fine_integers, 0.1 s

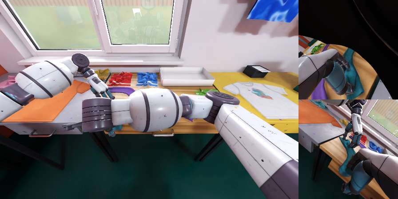R 549 181 785, -1 1 -100, 99 17 -1, 60, tips 22 18 154, 30 98 155, 6 98 154. L 741 292 783, 0 -1 -100, 46 89 -1, 60, tips 21 -18 153, 30 -98 155, 6 -99 155. Base. Head 0 42. Camera 265 0 1223, 74 0 -67, 0 -100 0
54943,18079,78489,-20148,-23940,52,6011,2162,1764,15353,3010,9810,15452,607,9821,15424,74112,29170,78274,7430,30486,-118,6023,2139,-1793,15338,2985,-9797,15478,583,-9915,15452,0,0,0,11,7321

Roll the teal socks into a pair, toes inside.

54182,18011,78387,-19911,-24122,73,5979,2157,1776,15353,3012,9773,15451,606,9804,15377,74113,29164,78080,7448,30476,-49,6002,2116,-1777,15339,2986,-9811,15435,586,-9922,15494,12,12,-3,8,7323
